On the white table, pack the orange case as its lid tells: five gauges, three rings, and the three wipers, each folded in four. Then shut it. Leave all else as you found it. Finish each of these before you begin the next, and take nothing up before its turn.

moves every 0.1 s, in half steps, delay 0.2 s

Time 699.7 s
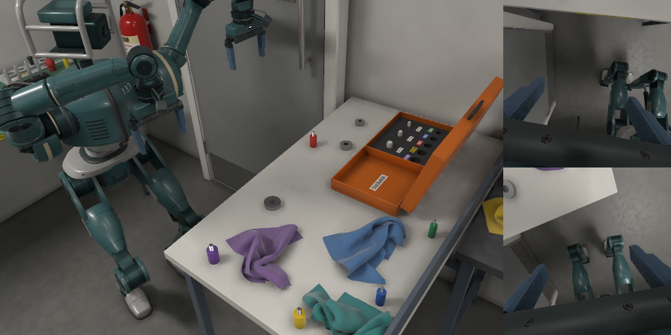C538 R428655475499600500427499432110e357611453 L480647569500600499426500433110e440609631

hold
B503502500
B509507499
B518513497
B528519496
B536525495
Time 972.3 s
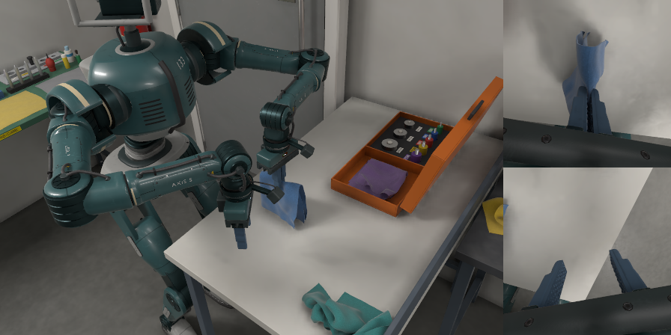C538 R479684419500600500492500400060e408626393 L500691471499600500432499427003e529641540

L500462500
L502470499
L500482500
L500492500
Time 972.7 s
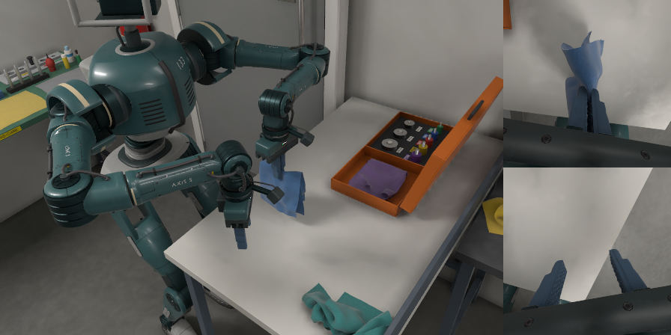C538 R479684419500600500492500400060e408626393 L500682471499600500432499427003e529637540

hold
hold
hold
hold
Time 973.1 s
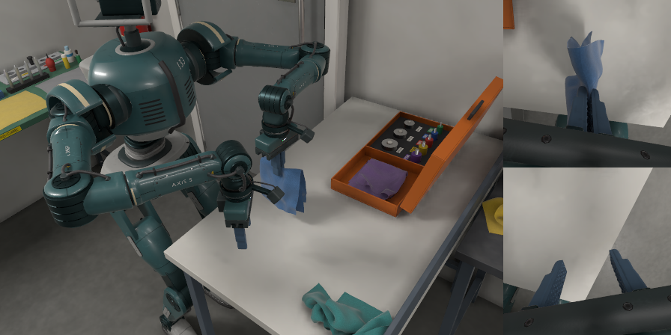C538 R479684419500600500492500400060e408626393 L500681471499600500432499427003e529636540

hold
hold
hold
hold
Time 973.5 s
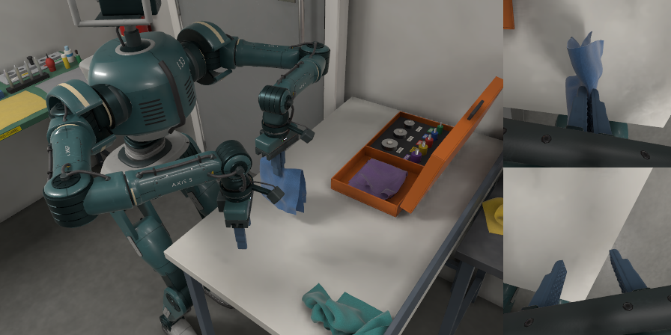C538 R479684419500600500492500400060e408626393 L500681471499600500432499427003e529636540

hold
hold
hold
hold
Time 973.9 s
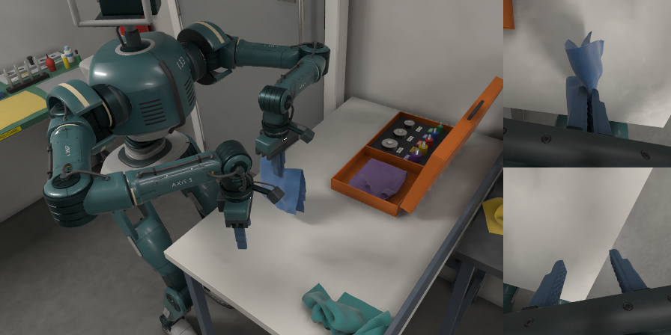C538 R479684419500600500492500400060e408626393 L500681471499600500432499427003e529636540

hold
hold
hold
hold
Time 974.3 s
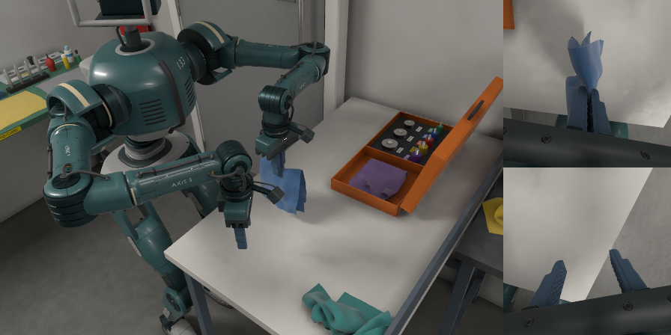C538 R479684419500600500492500400060e408626393 L500681471499600500432499427003e529636540

hold
hold
L517500497
L535500496499498498500
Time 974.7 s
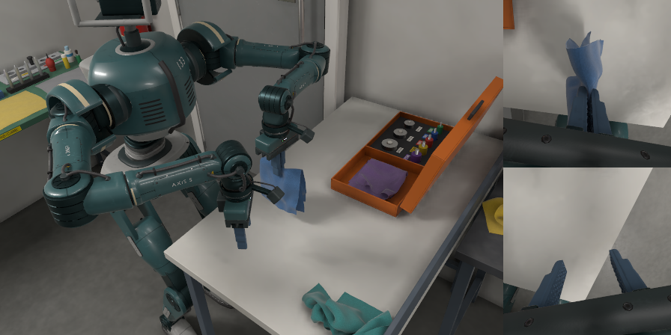C538 R479684419500600500492500400060e408626393 L500681471499600500432499427003e529636540

L551500497499496498500
L562500495500496500500
L563502494500496500500
L566502495501496497500
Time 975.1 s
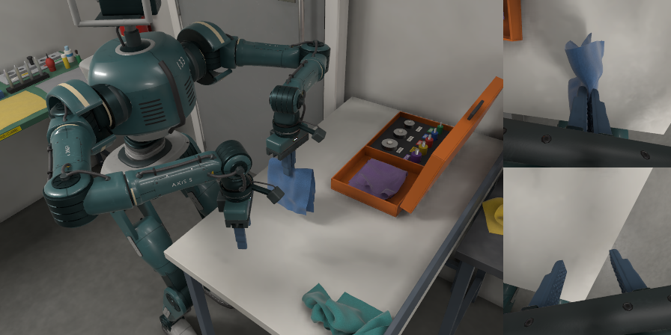C538 R479684419500600500492500400060e408626393 L509681470500600500433500426003e529635541

L564502496501494497500
L565504498
L564508500500496500500e501496506
L565510505e501498506
